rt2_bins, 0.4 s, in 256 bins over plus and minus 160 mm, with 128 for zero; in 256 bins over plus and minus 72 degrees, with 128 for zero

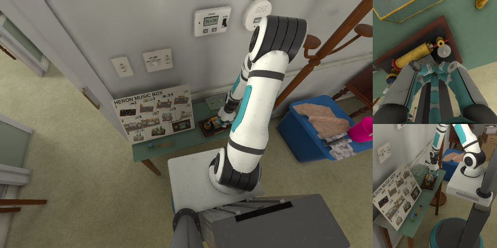R 411 -170 68, 0 0 -100, -95 -30 0, 12, tips 0 -14 144, 12 -4 143, 10 11 145, -9 11 144, -14 -3 145. Camera 5 172 915, 46 -10 -88, -21 -98 0

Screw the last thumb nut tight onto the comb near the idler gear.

0 127 128 129 128 128 128 246 128 123 131 139 122 135 137 135 135 123 137 134 116 127 134
